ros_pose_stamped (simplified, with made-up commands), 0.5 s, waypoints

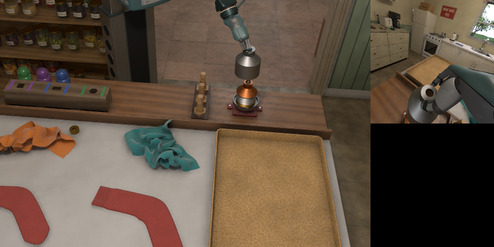R 788 -3 292, 22 36 -91, 85 -53 0, 23, tips 15 20 124, 16 70 126, 7 45 63. Base. Camera 1662 -960 1163, -57 43 -70, 60 80 0
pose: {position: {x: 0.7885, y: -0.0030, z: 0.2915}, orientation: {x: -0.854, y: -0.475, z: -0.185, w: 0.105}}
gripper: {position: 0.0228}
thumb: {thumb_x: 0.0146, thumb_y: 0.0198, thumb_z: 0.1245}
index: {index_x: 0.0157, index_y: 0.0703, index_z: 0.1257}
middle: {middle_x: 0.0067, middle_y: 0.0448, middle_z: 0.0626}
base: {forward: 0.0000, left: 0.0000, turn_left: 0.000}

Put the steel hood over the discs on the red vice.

pose: {position: {x: 0.7930, y: 0.0107, z: 0.2851}, orientation: {x: -0.850, y: -0.481, z: -0.188, w: 0.109}}
gripper: {position: 0.0076}
thumb: {thumb_x: 0.0172, thumb_y: 0.0446, thumb_z: 0.1184}
index: {index_x: 0.0186, index_y: 0.0460, index_z: 0.1184}
base: {forward: -0.0003, left: 0.0000, turn_left: 0.000}
